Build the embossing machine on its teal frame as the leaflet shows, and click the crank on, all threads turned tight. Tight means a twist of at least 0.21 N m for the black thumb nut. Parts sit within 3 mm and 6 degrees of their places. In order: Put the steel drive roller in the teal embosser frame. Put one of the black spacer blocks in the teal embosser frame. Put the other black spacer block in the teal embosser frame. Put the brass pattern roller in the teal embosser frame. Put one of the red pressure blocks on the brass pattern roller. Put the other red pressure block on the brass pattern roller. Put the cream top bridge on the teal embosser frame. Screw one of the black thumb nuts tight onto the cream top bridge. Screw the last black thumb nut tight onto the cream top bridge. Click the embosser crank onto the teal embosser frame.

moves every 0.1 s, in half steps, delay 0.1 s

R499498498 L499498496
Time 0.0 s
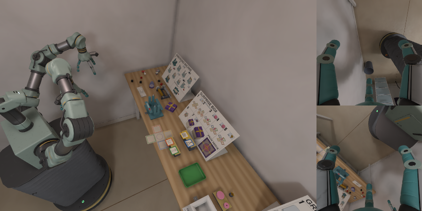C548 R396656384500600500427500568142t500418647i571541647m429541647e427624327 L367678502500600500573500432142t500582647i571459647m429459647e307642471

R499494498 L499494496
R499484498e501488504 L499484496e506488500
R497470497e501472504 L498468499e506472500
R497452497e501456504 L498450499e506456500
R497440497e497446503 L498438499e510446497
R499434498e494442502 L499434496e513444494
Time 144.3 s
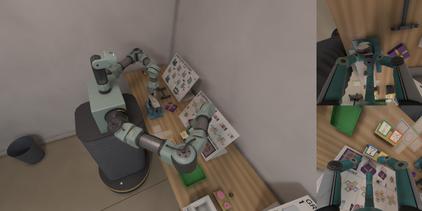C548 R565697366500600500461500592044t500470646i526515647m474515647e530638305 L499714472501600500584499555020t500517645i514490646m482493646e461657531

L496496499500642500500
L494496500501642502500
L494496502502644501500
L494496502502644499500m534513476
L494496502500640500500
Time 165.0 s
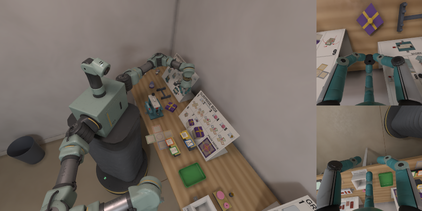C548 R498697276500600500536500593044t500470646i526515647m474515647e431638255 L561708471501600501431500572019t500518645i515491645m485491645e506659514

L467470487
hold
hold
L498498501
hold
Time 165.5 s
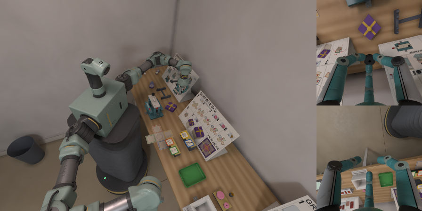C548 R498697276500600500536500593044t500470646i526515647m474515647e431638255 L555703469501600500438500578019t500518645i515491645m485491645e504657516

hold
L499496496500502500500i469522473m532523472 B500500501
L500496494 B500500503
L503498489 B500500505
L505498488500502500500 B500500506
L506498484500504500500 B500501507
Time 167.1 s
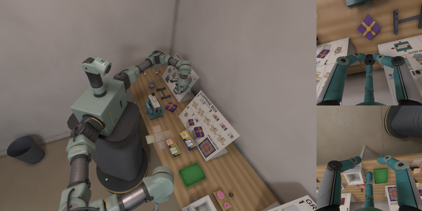C548 R511697286500600500525500597044t500470646i526515647m474515647e446638258 L555703470501600500438500578019t500518645i515491645m485491645e503655516

L521498452500510500500 B500501521
L521498450500510500500 B501501523
L520498448500510500500 B500501523
L520496446499510498500 B501501524
L524496445500512500500 B500501524
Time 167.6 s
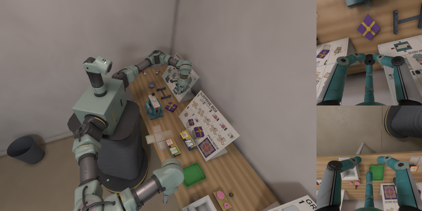C548 R519697292500600500519500598044t500470646i526515647m474515647e455638260 L555703470500600501437500578019t500518645i515491645m485491645e502655516

L525496443500512500500 B501502525
L526498440500512500500 B500502526
L524498441499512498500t500470480i470522474 B501501526
L524498441499512498500 B500501526
L524496439499512498500 B501501527
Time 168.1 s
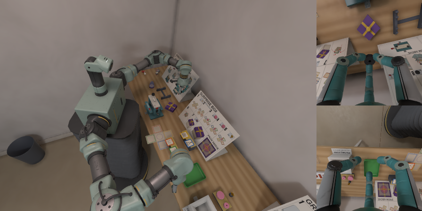C548 R529697303500600500509500600044t500470646i526515647m474515647e470638265 L555703470501600500437500578019t500519645i515491645m485491645e501654515

L526498438500512500500 B500502527
L526498440500512500500 B501501527
L526498440500512500500 B500501527
L526496440500512500500 B501501527
L526496438500514500500 B500502527
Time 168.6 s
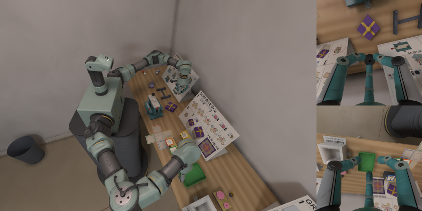C548 R538697314500600500499500600044t500470646i526515647m474515647e482638271 L555703470500600501437500578019t500519645i515492645m485491645e499653513

L526496438499514498500 B501502526
L524498441499512498500 B500501526
L525498443499512498500 B501501526
L525498443500512500500 B500501525
L523496443500512500500 B501501524
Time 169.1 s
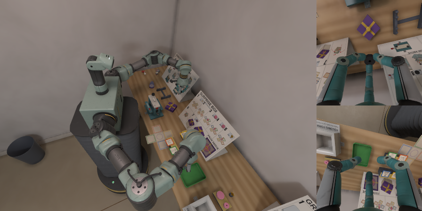C548 R545697326500600500490500600044t500470646i526515647m474515647e494638278 L555703470501600501437500578019t500519645i515492645m485491645e497652511

L522498446500510500500i470522475m530524474 B500501524
L520496448499510498500 B501501524
L521498450499510498500 B500501522
L519498453500510500500 B501501521
L519498453500510500500 B500501520
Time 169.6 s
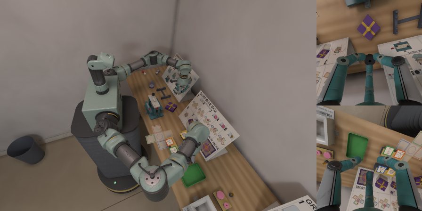C548 R551697336500600500482500598044t500470646i526515647m474515647e503638284 L555703470501600501437500578019t500519645i515492645m485492645e496652509

L519498457500508500500 B500501520
L517498460500508500500 B500501518
L514498463500508500500 B501501517
L513498465500508500500 B501501516
L514498469499508498500 B500501515
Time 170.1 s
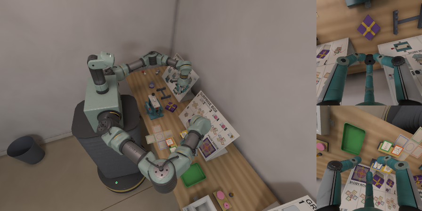C548 R554697344500600500477500597044t500470646i526515647m474515647e509638289 L555703470500600501437500578019t500519645i515492645m485492645e495651506

L512496469 B500501513
L509496474498506499500 B500501511
L508496477 B500500510
L507498481500504500500 B500500509
L506498484500504500500 B500500508
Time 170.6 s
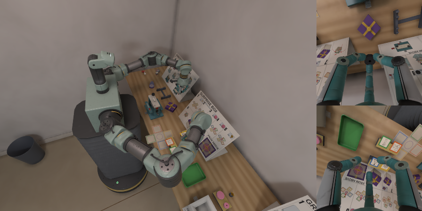C548 R557697350500600500473500596044t500470646i526515647m474515647e514638293 L555703470501600500437501578019t500519645i515492645m485492645e493651505

L504498486 B500501506
L502498491500502500500 B500500505
hold
L497498497t500469479i471522476m530523475
hold
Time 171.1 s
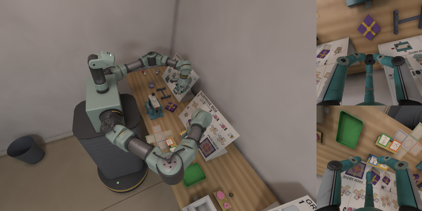C548 R558697353500600500471500596044t500470646i526515647m474515647e516638295 L555703470501600500437500578019t500519645i515492645m485492645e493651504

hold
hold
hold
L467494487502506499500
L437490469502514499500
L404486449503522497500
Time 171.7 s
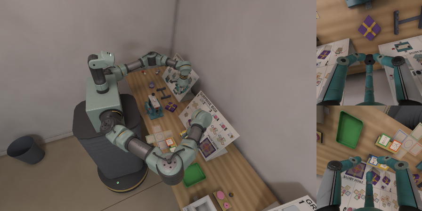C548 R558697353500600500471500596044t500470646i526515647m474515647e516638295 L551703467501600501440499580019t500519645i515492645m485492645e492651505

L389484441503526497500
L379484435503526497500
L376484434504528499500
L376486434504528499500
L378486433504528499500
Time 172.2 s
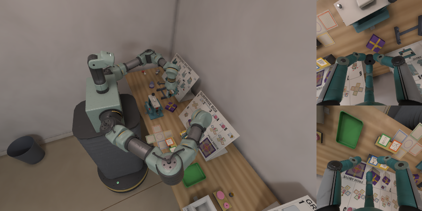C548 R557697353500600500471500596044t500470646i526515647m474515647e516638295 L527700454504600504457498590019t500519645i515492645m485492645e488650511

L379490435504528499500
L384496438504526499500
L404514451502522499500
L431534464502516501500
L461546482501510502500i472522476
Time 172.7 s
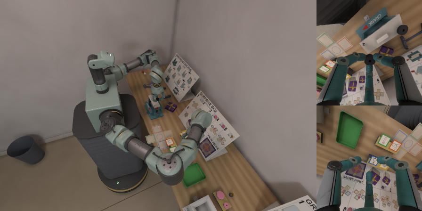C548 R557697352500600500471500596044t500470646i526515647m474515647e516638295 L505701442507600506474496596019t500519645i515492645m485492645e491651507

L483548492
L494536500
L496524501498502501500
L496510501
L496504501
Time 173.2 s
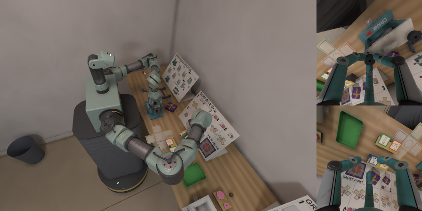C548 R558697353500600500471500596044t500470646i526515647m474515647e516638295 L503709441506600506476496597019t500519645i515492645m485492645e492656506

L498500501
hold
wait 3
Li473523477m529524475
hold
L495498506
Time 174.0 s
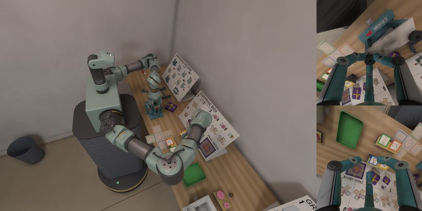C548 R557697353500600500471500596044t500470646i526515647m474515647e516638295 L503709440506600505476496597019t500519645i515492645m485492645e492657506

hold
hold
hold
hold
L498506499502500499500
L498514499504500499500
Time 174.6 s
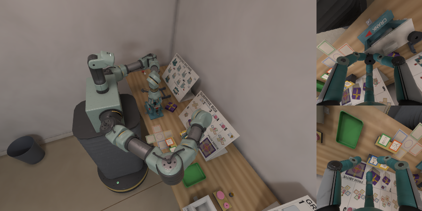C548 R557697353500600500471500596044t500470646i526515647m474515647e516638295 L503709441506600505476496597019t500519645i515492645m485492645e491657507

L498520499
L496520501502506499500
L494518502500546500500
L494516502500590500500t500467478i473521478m528523476
L495516504501624502500t500469481i467518473m535518471
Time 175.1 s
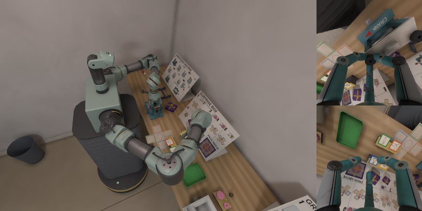C548 R557697352500600500471500596044t500470646i526515647m474515647e516638295 L503712441508600506489495599019t500521645i514493644m484494645e491656507

L495514504501636502500
L493514504501640502500
L493512504501640502500i471519476
L492512507502640501500
L493510506502640501500
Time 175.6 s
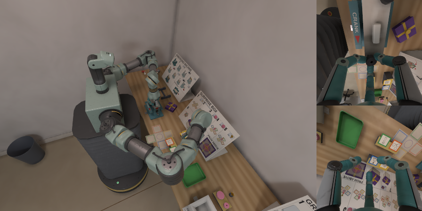C548 R558697353500600500471500596044t500470646i526515647m474515647e516638296 L503712441510600499570494571018t500521646i509490641m483494645e488652511

L497500505500640500500
L497500505501640502500
L497500505501640502500
L497500505501640502500
L499500502501640502500
